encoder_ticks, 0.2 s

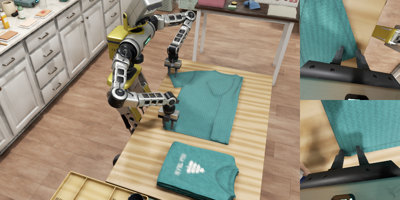R joints 63 71 -85 113 -106 75 -47, 365 -322 815, 0 0 -100, 100 1 0, 36. L joints 86 52 -125 143 -123 70 8, 227 179 814, 0 0 -100, -100 -1 0, 36. Torso joints 401. Base. Camera 728 -1497 2048, -29 71 -64, 93 37 -1
2769,2860,1077,3336,838,2898,1515,36,3031,2637,627,3672,650,2846,2140,36,401,0,0,2048

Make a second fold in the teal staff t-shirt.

2766,2858,1076,3332,836,2895,1514,36,3027,2635,626,3668,648,2844,2139,36,401,0,0,2048
